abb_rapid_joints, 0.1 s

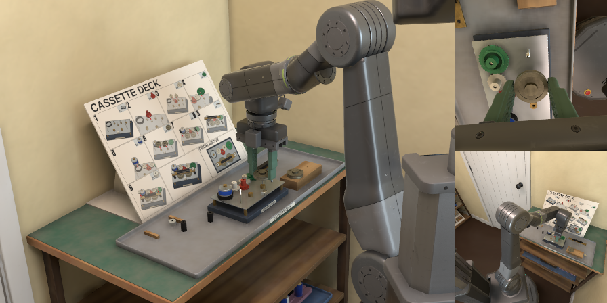R joints -33 22 87 0 71 -105, 463 188 884, 0 0 -100, -66 -75 0, 41. Torso joints 277. Base. Camera -882 353 1531, 91 -6 -40, -8 -100 -4
MoveAbsJ [-33.2,22.2,87.1,0.2,70.6,-105.4], vmax, fine, tool0;
g_MoveTo 40.9;
Set_torso [276.9];
Set_base [0.0,0.0,0.0];

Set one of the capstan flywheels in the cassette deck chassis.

MoveAbsJ [-33.2,22.6,87.6,0.2,69.7,-105.4], vmax, fine, tool0;
g_MoveTo 34.5;
Set_base [-0.2,0.0,0.0];
